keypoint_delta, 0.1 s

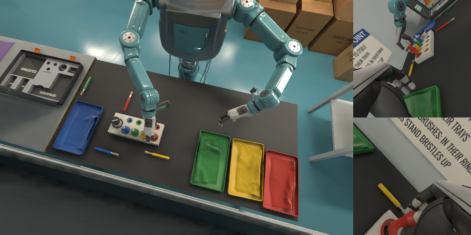R -109 897 281, 0 100 0, -15 0 -99, 22, tips 15 25 124, 22 62 126, 4 63 125. L 272 860 339, -16 98 -11, 94 19 28, 64, tips 15 -7 124, 21 -86 125, 4 -86 125. Base. Camera 1003, 1 92 38, 100 -2 0

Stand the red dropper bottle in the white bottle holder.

R501502500498500485502500514t502517495i498489496m500494498 L500500500496499499504501501t500500500i500500500m500500500 B500500500
